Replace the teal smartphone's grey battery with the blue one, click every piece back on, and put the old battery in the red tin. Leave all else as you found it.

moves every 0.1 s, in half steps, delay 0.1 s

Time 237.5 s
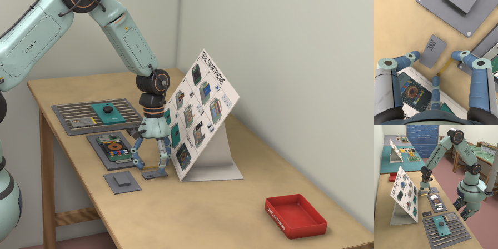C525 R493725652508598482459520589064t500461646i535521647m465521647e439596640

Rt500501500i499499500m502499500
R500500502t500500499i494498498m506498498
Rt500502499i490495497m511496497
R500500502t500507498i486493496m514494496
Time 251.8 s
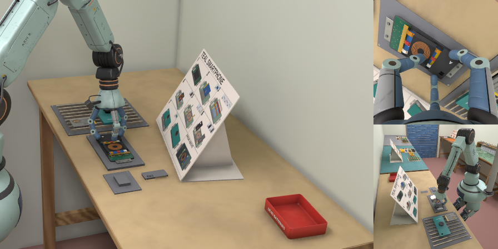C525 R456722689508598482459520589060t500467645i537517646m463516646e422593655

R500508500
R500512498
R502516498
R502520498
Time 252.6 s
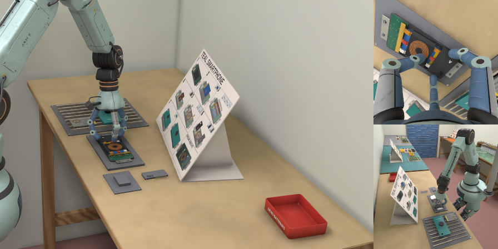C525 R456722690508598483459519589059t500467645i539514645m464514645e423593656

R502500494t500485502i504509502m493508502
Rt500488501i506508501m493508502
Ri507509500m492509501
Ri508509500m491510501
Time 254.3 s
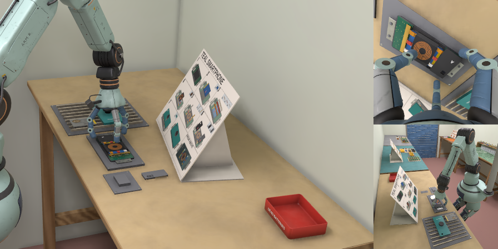C525 R458720690508598481459520589105t500451647i554535646m443536646e423593655

R548500513i489491501m513489501
R532508511i490492500m511491500
R514510504m506495500
R502512500m503498500
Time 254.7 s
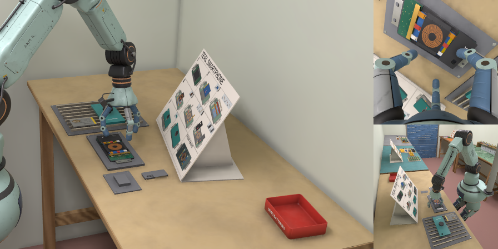C525 R467720692508598481459520589087t500451647i545527647m454527647e426596656

R500512500
R500516500
R500518498i499500502
R500518498
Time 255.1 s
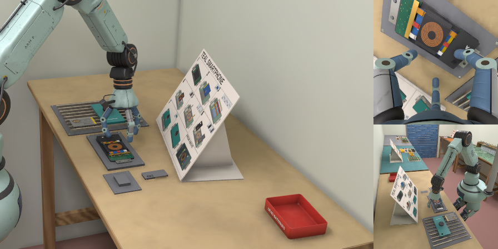C525 R467722693507598482459520589083t500450647i543524645m457525646e427597657

R502516498
R502510498i500502503
R502500498
R502492498i500502503
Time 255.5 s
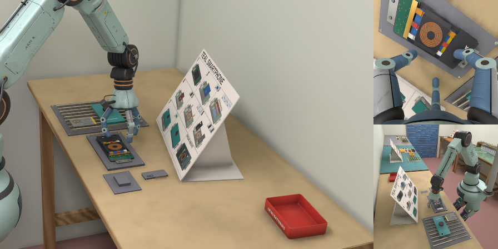C525 R467722693506598482459519589083t500450647i543524646m457525646e427597657

R502486498i500502502
R500488498
R498494500i500500499
Ri500499499
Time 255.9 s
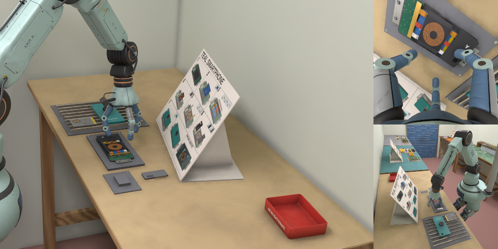C525 R467719692508598482459520589084t500450647i543526648m457525646e426595656

Ri500499499
hold
R500494500
R500488500t500501500
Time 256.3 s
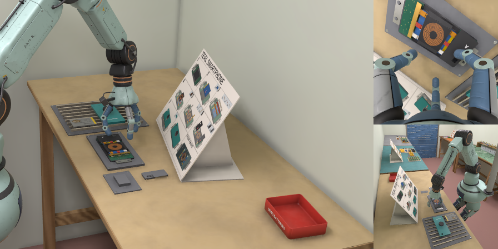C525 R467719692508598481459520589083t500450647i543525647m457525646e426595656

R506482488
R517478470
R532482447
R544490425
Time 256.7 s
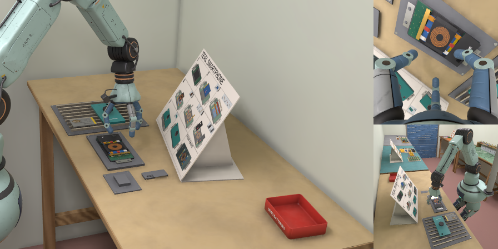C525 R469715688508598481459520589083t500451647i543525647m457525646e425593653

R550500413
R553504407
R553508405
R555512405
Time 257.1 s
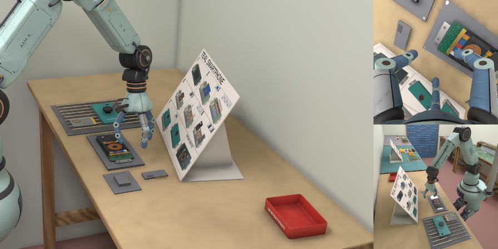C525 R480715669508598482459520589083t500451647i543525647m457525646e428591644

R553514407
R551516409
R544518421
R536516437
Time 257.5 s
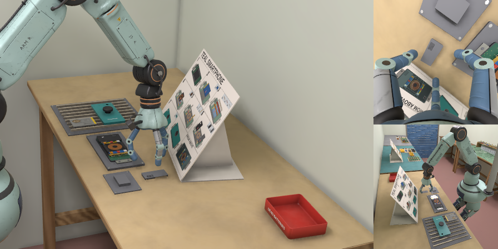C525 R491718649507598482459519589083t500451647i543525647m457525646e434591637

R523512461
R511510480
R504506492
R502502498
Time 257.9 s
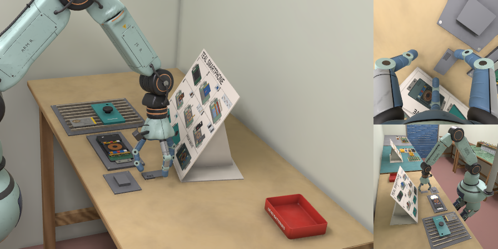C525 R495721641508598482459520589083t500451647i543525647m457525646e438593634

hold
hold
R500510500500500498500
R500520500
R500518500
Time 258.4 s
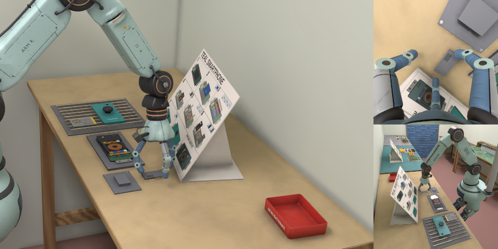C525 R496723641509598482459520589083t500451647i543525647m457525646e439594634

R500512500t500506500i495497500m505497500
R498506502t500512500i490494500m510494500
Rt500512500i490494500m510494500
Rt500501500i497498500m503498500
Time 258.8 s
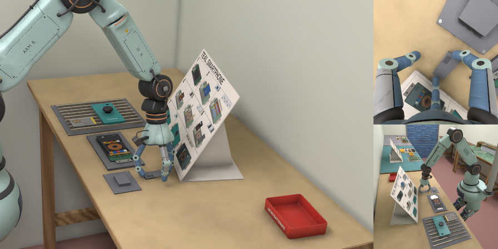C525 R496725641509598482459520589067t500461647i538521647m462521647e440595635

Rt500500499i495498498m505498499
R500500502t500503498i490496497m510496498
Rt500508498i486494496m514494497
R498500502
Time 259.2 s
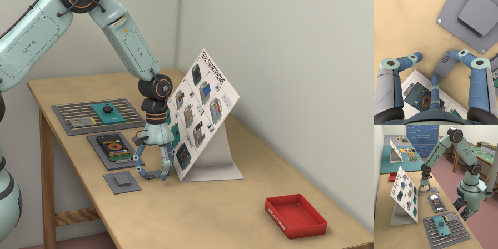C525 R495725641509598482459520589064t500465645i537518646m462519647e440595635

R498500502
R500500502
hold
hold
hold
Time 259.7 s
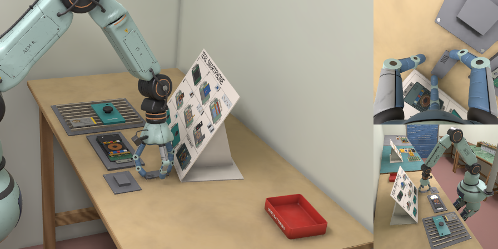C525 R495725642509598482459520589061t500468645i537517646m462517647e440595635

R500492500
R498484502
R486474510
R469468523
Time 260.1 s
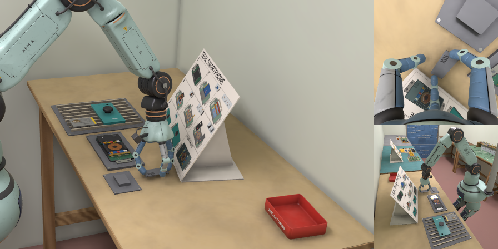C525 R494721643509598482459520589061t500468645i537517646m462517647e437593635

R449472541
R432482554
R424490558
R424498558
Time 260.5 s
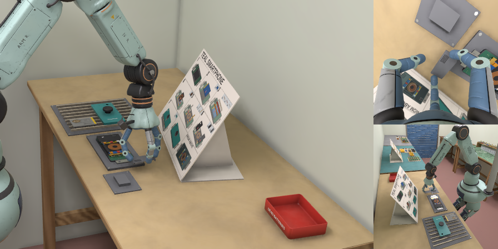C525 R483717652509598481459521589061t500468645i537517646m462517647e431589636

R437506550
R449510539
R467512523
R484512514
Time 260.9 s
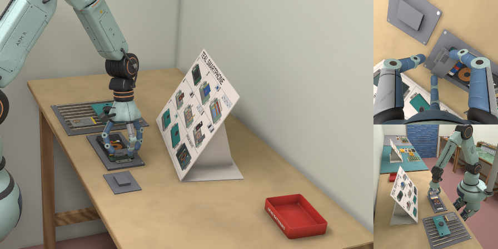C525 R469719662509598481459521589061t500468645i537517646m462517647e425587641

R494508506
hold
hold
hold
hold
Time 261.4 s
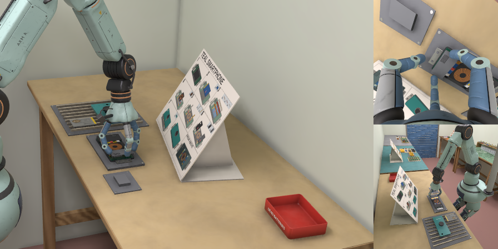C525 R469720662509598481459521589061t500468645i537517646m462517647e425588642

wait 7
R498506500500502502500
R498510500500504502500
R500510500
R500506500
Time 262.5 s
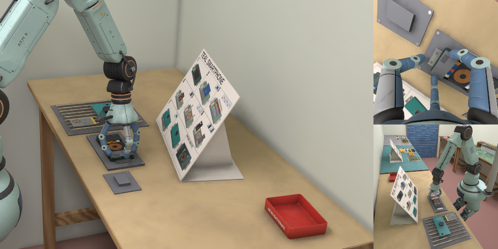C525 R468721662508598481461520590061t500468645i537517646m462517647e426588642

R500506500
R500506500
R500508500
R500514498
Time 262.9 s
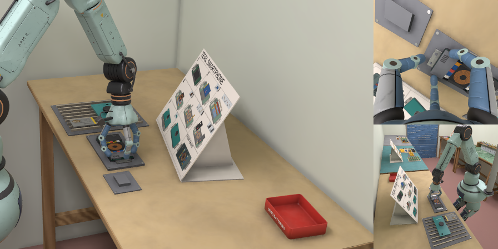C525 R468722663508598482461520590060t500468645i538516646m462516646e426589643

R500516498
R500520498
Rm513499498
Ri486499499m511497499
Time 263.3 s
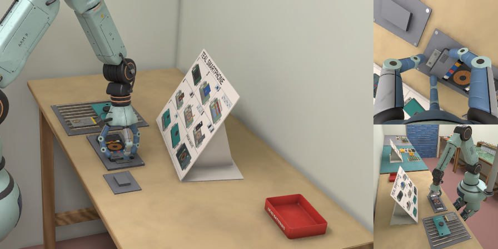C525 R468723663508598482461519590060t500468645i539514645m462514645e427589643

R502508496t500496501i490502500m509502500
R502500494t500488502i498506501m501507501
R502498494t500484502i504509501m494507501
Rt500487501i506507501m494508501
Ri506508501m494508501
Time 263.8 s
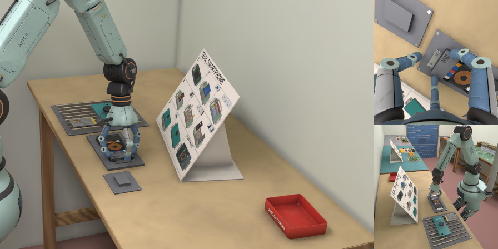C525 R468722662508598482461520590073t500455647i540520646m460520646e427589642

Ri503504500m498504500
Ri500502500
Ri499500500
hold
R500492500
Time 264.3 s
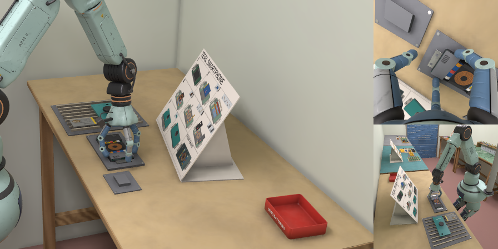C525 R468722662508598481461520590084t500451647i544525647m457525647e427589643

R500484502
R494480512
R487478528
R479482551
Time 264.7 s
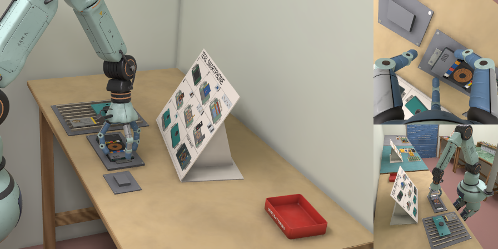C525 R468719663508598481461520590083t500451647i543525647m457525647e425588642

R470488567
R466494577500498500500
R468500573
R470504563
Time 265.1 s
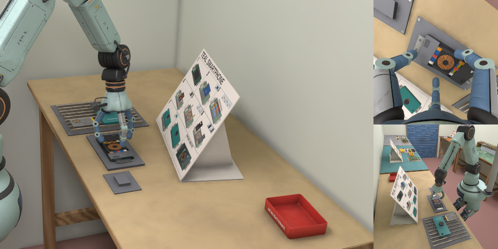C525 R462716676508598481460521589083t500451647i543525647m457525647e422588647

R479506547
R487506530502498500500
R494506514
R498504506
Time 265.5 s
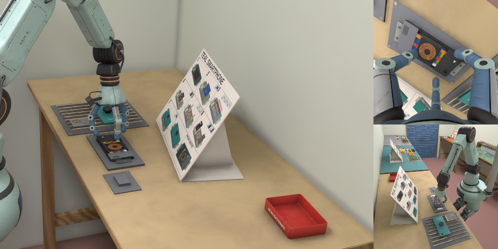C525 R457717687509598481460521589083t500451647i543525647m457525647e421590652

hold
hold
hold
R500510498500506502500m501499500
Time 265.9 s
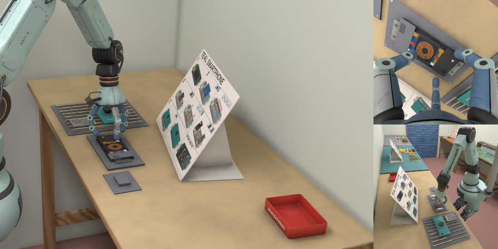C525 R457718688509598482459520589083t500451647i543525647m457525647e421591653

R500518496498512502500
R500518496
R500512498500504500500t500506500i495497500m505497500
R498506500t500512500i490494500m510494500
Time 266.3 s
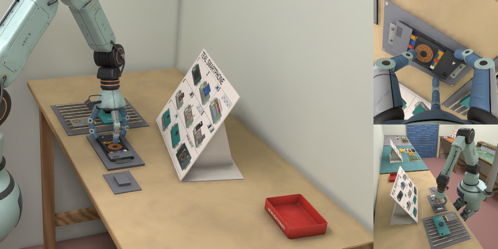C525 R457721687507598481465521591081t500452647i542525647m459524647e423592655

R498500502t500512500i490494500m510494500
R500500504t500503500i497498500m502499500
Rt500501499i494498499m506498499
R500500502t500504498i489496497m510496497
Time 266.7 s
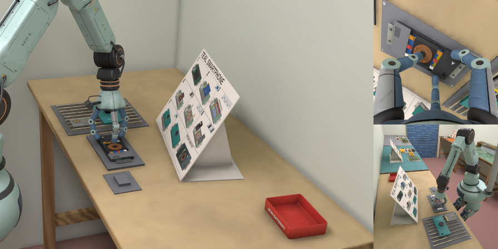C525 R457721688507598481465520591067t500461647i539520647m463520647e423593655

R498500504t500508498i485493497m514493497
Ri485494497m514494497
R498500502i485495497
R500500502
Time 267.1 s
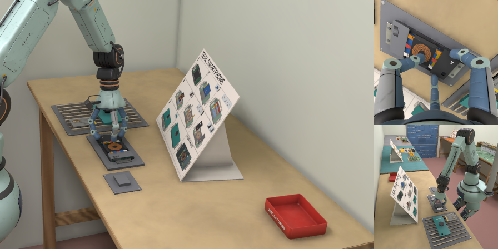C525 R457721689507598481465520591061t500468645i538517647m463517646e423593655

R500498502m514497497
hold
R500496500
R500494500
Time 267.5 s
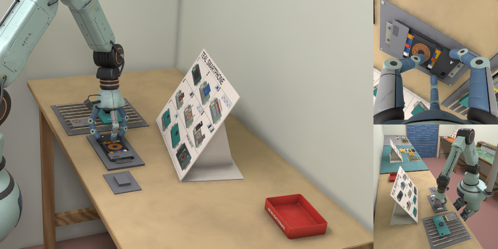C525 R456721689507598481465520591060t500469645i538517647m463516646e422593655

R500492500
R500492500
R500494500
R500496500
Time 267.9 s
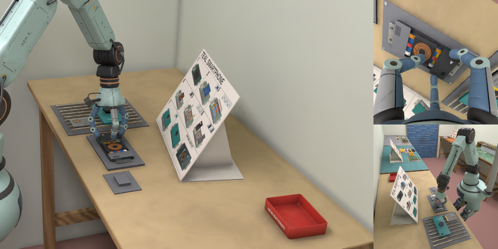C525 R456719689507598481465520591060t500469645i538517647m463516646e422592654

hold
hold
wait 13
R500502500500494500500
R500506500500490500500
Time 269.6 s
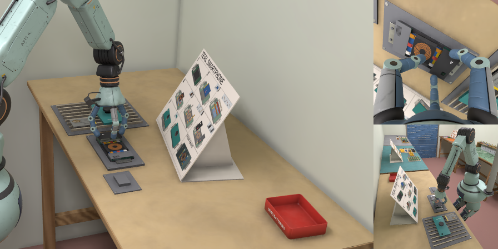C525 R456719689507598481465520591060t500469645i538517647m463516646e422592654

R498506500
R498504500
R500502500
hold
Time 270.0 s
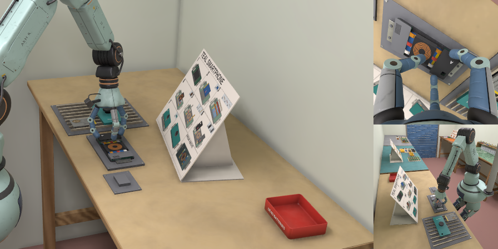C525 R456720689508598481461520590060t500469645i538517647m463516646e422592655

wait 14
R500502500
R500504500
R502506500500498498500
R502506500
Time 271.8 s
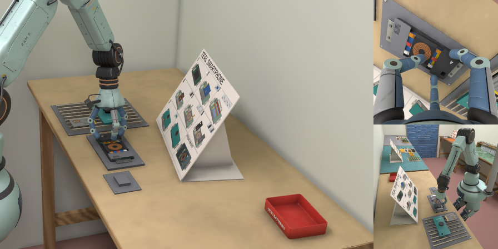C525 R456721689508598481461520590060t500469645i538517647m463516646e422592655

R500506500
R500506500
R500506500
R500512500
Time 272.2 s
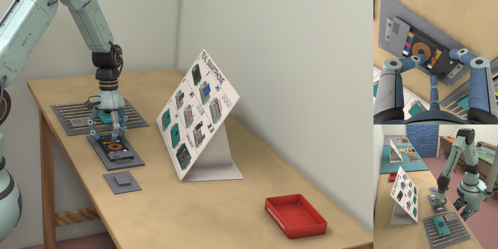C525 R457722689509598481460521589060t500469645i538516647m463516646e422593655

R500516500
R500518500
hold
R502514496i486499498m514499498
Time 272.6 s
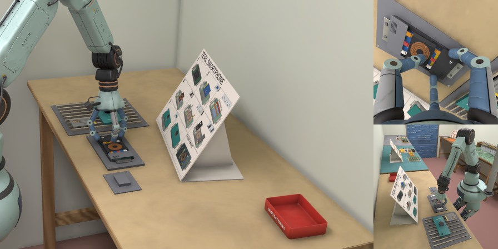C525 R456723689508598482460520590059t500469645i539514645m463514646e423593656

R502506496t500496501i490502499m509502499
R502498494498500500500t500488502i498506501m501507501
Rt500483502i504509501m495510501
R502498498i506507501m493508501
Rt500493500i506508500m493509500
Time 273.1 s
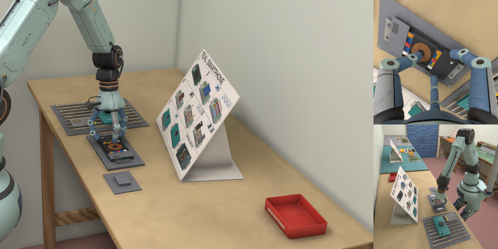C525 R457722688508598481460520589073t500455647i540520646m461520646e422593655

Ri503505500m497504500
Ri500502500m500501500
hold
hold
R500494500
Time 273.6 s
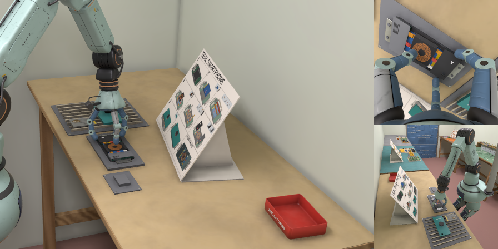C525 R457722689508598481460521589084t500451647i543525647m457525647e422593655

R500484502t500506500i495497500m505497500
R498476514t500512500i490494500m510494500
R493474532502500500500t500512500i490494500m510494500
R488478560504500502500t500510500i490494500m510494500
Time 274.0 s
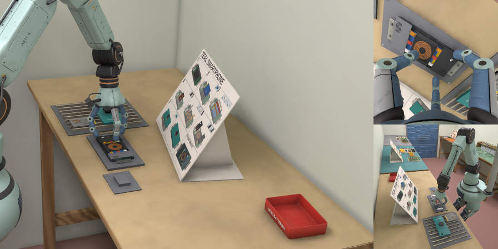C525 R456718691508598481460520589068t500459647i537522647m463521647e421591655

R486482582506500504500t500503499i496497499m504497499
R485486592508500504500t500503500i497498500m504498500
R485490594510500504500t500503499i497498499m504498499
R485496598510500504500t500507499i492496498m508495498
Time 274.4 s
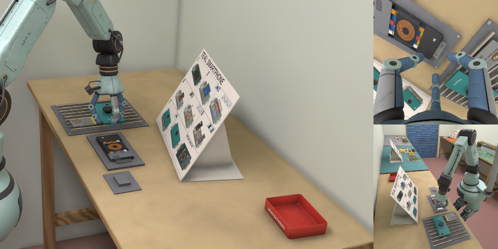C525 R453714709506599486460515590054t500465646i531518646m470517646e420595662

R483498598510498504500t500501500i498499500m502499500
R483500598512498504500t500504499i494497499m506497499
R485504592512500504500t500497501i503501501m497502501
R488506574510500504500
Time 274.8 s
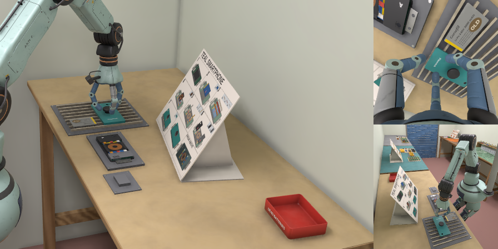C525 R450714730503600493459507591042t500470645i525515645m476514646e419603671

R492508556510500504500
R495506536508498502500
R498506516
R500504506504500500500
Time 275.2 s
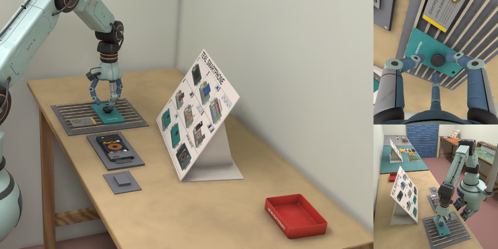C525 R448715741501600498458502591049t500467647i529516646m472516646e419607675

R500502502
hold
hold
R500514500
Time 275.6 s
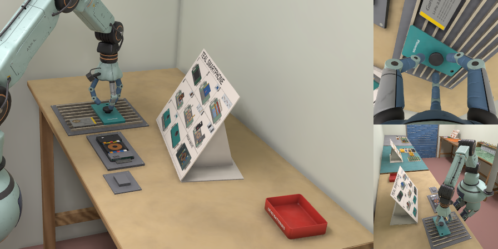C525 R448716742500600500458501591050t500467647i529516646m472516646e419607675

R500528500500502502500
R502528502
R502520502t500506500i496498500m504497500
R500512500t500512500i490495500m510494500
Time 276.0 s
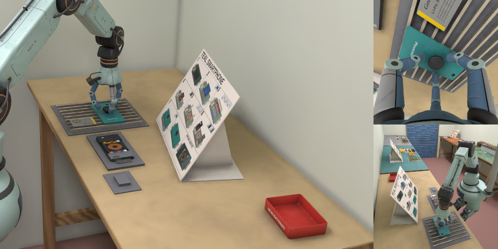C525 R449721742500600500459500591050t500467647i529516646m472516646e421610677

Rt500512500
Rt500505500i491495500m505497500
Ri499500500m501500500
R500502500t500511495i488493494m513493494
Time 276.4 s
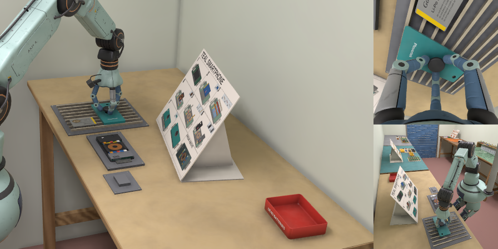C525 R448722742500600500459500591033t500476647i522513647m479512647e421610677

Rt500519491i478487487m523487487
Rt500519490i477486486m524487486
Rt500518491
Rt500518491m523487486
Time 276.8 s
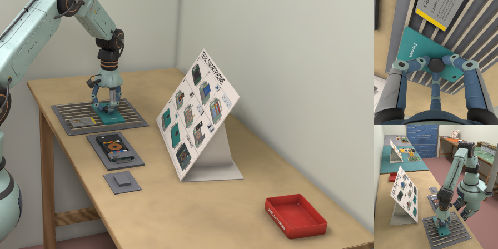C525 R448722742500600500459500591029t500479646i520512646m481511646e421610677

Rt500518491i477486486m523486486
R500498500t500519491i476486486m524486486
R500492500i475486485m524486485
R500484496t500520490i475485485m525485485
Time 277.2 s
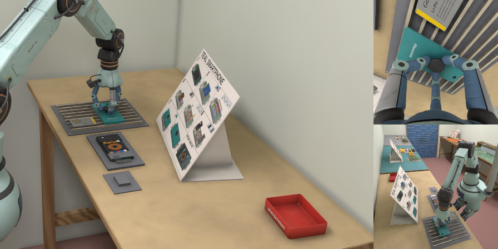C525 R448722742500600500459500591028t500479646i520512646m481511646e421610677

R505476476i474485484m526485484
R509474452t500521489
R516478424i473484483m527485483
R521484405t500523488i472483481m528484481
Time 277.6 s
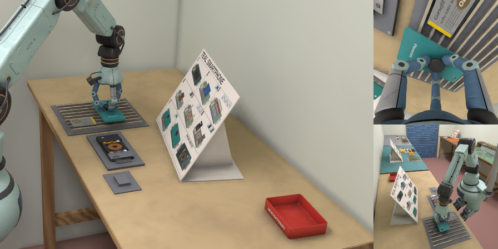C525 R450716732500600500459500591028t500479646i520512646m481511646e421602669

R523492395t500524487i470482480m530483480
R523496393
R523500395
R521502395498498498500
